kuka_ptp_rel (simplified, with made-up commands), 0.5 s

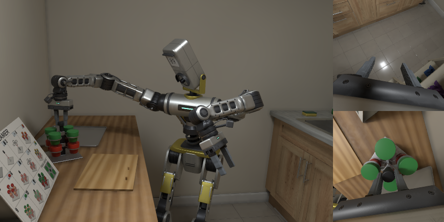R joints -40 118 35 59 -67 93 -28, 437 -559 178, 1 0 -100, 26 -96 0, 32. L joints 116 25 -119 68 -94 99 114, 572 299 178, 11 58 -81, 98 -19 0, 72. Torso joints 365. Base. Camera 1516 439 607, -90 -36 -24, -38 92 4

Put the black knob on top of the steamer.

R: PTP_REL {A1 1.30, A2 1.30, A3 -3.23, A4 0.34, A5 2.18, A6 -1.01, A7 59.92}
R: GRIP(0.4)
L: PTP_REL {A1 0.05, A2 0.00, A3 0.01, A4 -0.08, A5 0.03, A6 0.03, A7 -0.10}
SET_torso({t1 -0.8})
